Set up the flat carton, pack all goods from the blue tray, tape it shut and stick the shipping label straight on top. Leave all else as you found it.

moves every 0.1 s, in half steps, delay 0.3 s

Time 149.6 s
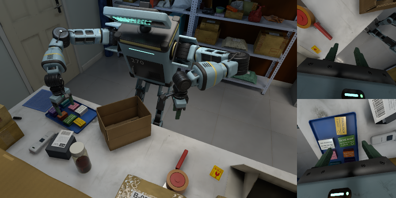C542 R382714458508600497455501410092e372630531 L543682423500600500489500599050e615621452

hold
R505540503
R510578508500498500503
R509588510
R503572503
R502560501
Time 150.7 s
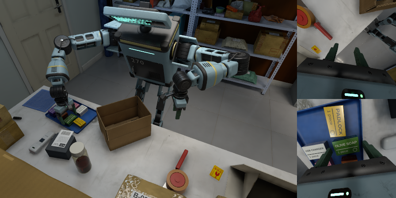C542 R381736460507600496454500411095e373641528 L543682423500600500489500599050e615621452

hold
hold
R500500500500500500497
hold
R500500500500500500497
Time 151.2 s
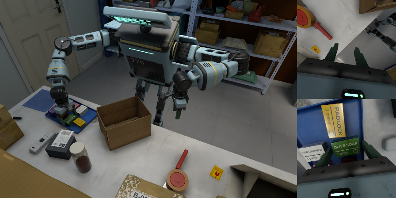C542 R381738460507600496454500411092e373642527 L543682423500600500489500599050e615621452

hold
R500500500500500500497
hold
R500500500500500500497
hold
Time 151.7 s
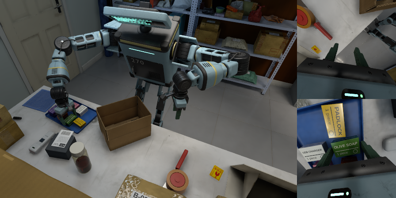C542 R381738460507600496454500411083e373642527 L543682423500600500489500599050e615621452

R500500500500500500497
hold
R500500500500500500497
hold
hold
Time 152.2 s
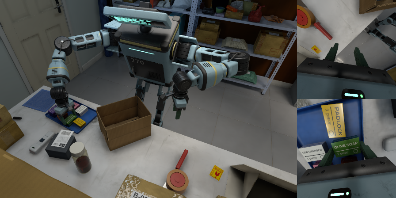C542 R381738459507600496454500411077e373642527 L543682423500600500489500599050e615621452

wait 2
R500474500
R504446499
R515420496498496501500
R531410493500490500500
R553406488500480500500
R571410480498474501500
R585414479499470502500e518454476
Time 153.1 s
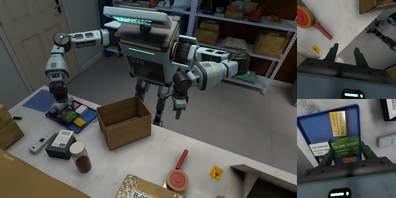C542 R383726459507600496456499410077e372637530 L543682423500600500489500599050e615621452

R591416477499468502500e523454471
R593416477498468501500e528454465
R593422477500468500500e533458462
R597428476500466500500e538462456
R601438474500466500500e543472451
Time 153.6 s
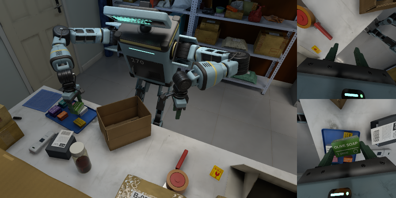C542 R404702454507600496481497402077e375625527 L543682423500600500489500599050e615621452

R607450473500468500500e551474445
R610466472500468500500e558482439
R616472468500466500500e566486436
R618488470502466499500e573498432
R623496471504468501500e583502432
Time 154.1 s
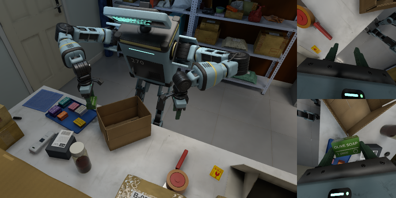C542 R431685447507600498511497401077e386616514 L543682423500600500489500599050e615621451

R616496470502470501500e588502436
R593500477502476499500
R560502486502484499500
R529498492499492498500
hold
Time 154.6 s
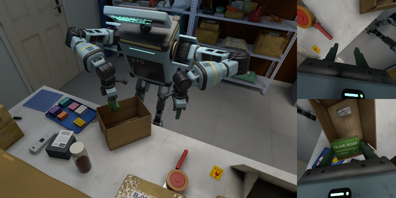C542 R462683439507600503540500408077e407614497 L543682423500600500489500599050e615621452

hold
hold
R500542500
R499588498
R498620499
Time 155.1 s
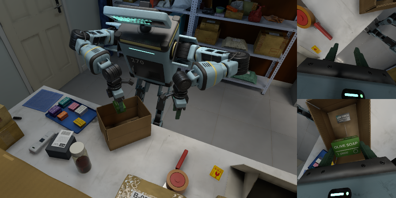C542 R468683437507600503545500411077e413616493 L543682423500600500489500599050e615621452

R498626499e507562481
R500632500
R499628498
R499616498
R498598501
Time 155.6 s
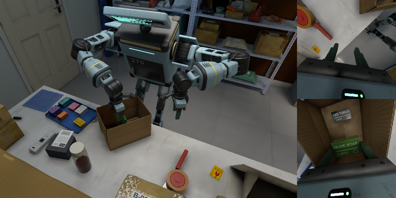C542 R468709437507600504545500411077e413628490 L543682423500600500489500599050e615621452

R498572501
R500546500
R499522498
hold
hold
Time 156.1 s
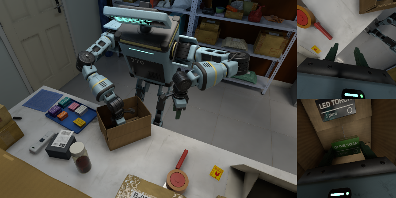C542 R468735437508600503545500411077e417645487 L543682423500600500489500599050e615621452

R500500500
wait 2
R500496500501498502512
R500470500
R500436500500500500500e490454503
R500404500e484432509
R501384502
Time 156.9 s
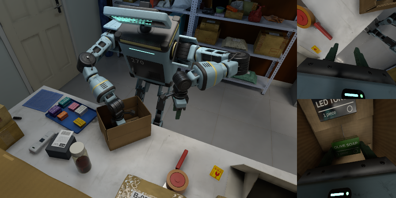C542 R468737437507600504545500411081e418647487 L543682423500600500489500599050e615621452

R502374501
R499376502
R491386505502498499500
R475402509501496498500
R448430514503492497500
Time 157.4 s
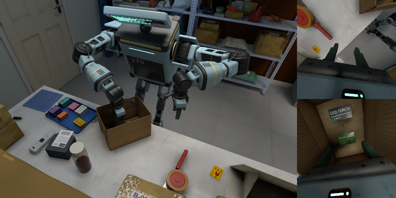C542 R468711437507600503545500411089e414630489 L543682423500600500489500599050e615621452

R422456519503486497500e446478538
R401476523505482495500e432492548
R387490527507480494500e429506551
R382502530507480494500e431514552
R384510530507480494500
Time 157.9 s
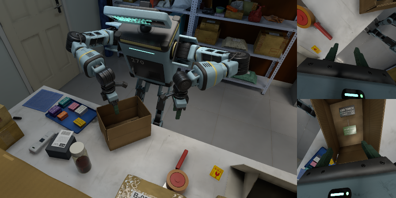C542 R457688440508600505551500414089e405619496 L543682423500600500489500599050e615621452

R389522526505480495500
R395538527505478496497
R405554524507478496500
R410570520507480496500
R418586518505480495500e481544515
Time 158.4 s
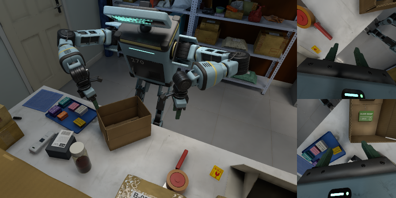C542 R427689447513598512566500425089e387624510 L543682423500600500489500599050e615621452

R426590518505480495497e488542509
R444572515503484497500
R463548510502488499500
R482522503500494500500
hold
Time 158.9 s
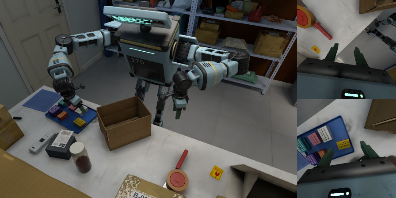C542 R404709453515597520579500439083e381635516 L543682423500600500489500599050e615621452

hold
hold
hold
R498538499500500500503
R498574499500500500504
R498584501
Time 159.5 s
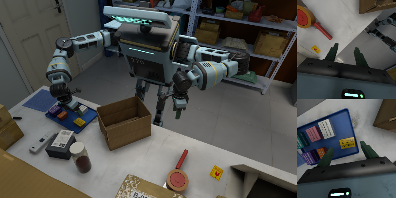C542 R399715455515597521582500443083e380639516 L543682423500600500489500599050e615621452

R498568499
R500558500
R500550500
R498530499
R499510498
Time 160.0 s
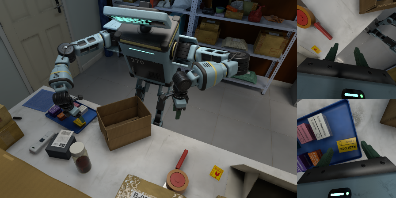C542 R398731454515596522582500443087e382647513 L543682423500600500489500599050e615621452

hold
R502500501500500500497
hold
R498500501500500500497
hold
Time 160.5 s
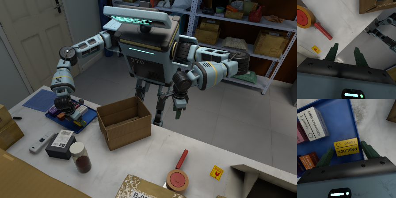C542 R398737454515597521582500443087e384651512 L543682423500600500489500599050e615621452

R500500500500500500497
hold
R502500499500500500497
R500500500
R500500500500500500497
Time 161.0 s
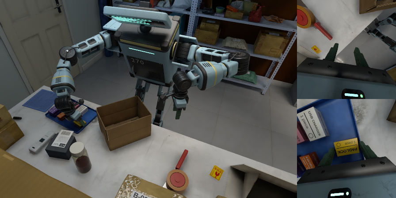C542 R398737454515597521582500443078e383651512 L543682423500600500489500599050e615621452

hold
R500500500500500500497
hold
R500500500500500500497
hold
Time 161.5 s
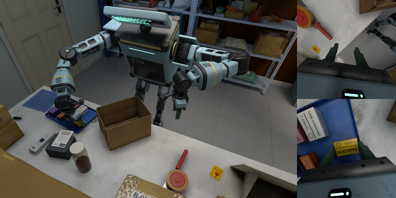C542 R398737454515597521582500443072e383651512 L543682423500600500489500599050e615621452

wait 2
R500472500
R502442499500502500500e489462511
R505408496496504501500e482440519
R512388499492506502500
R521376494486510504500
R527374493481514505500
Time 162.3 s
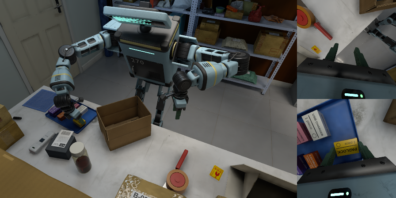C542 R398732454515597521582500442069e382648513 L543682423500600500489500599050e615621452

R537380492480516503500
R549390491482516503500e496442522
R565408488488516501500e509448502
R579428487494516500500e520458482
R600452485499518498500e531466462
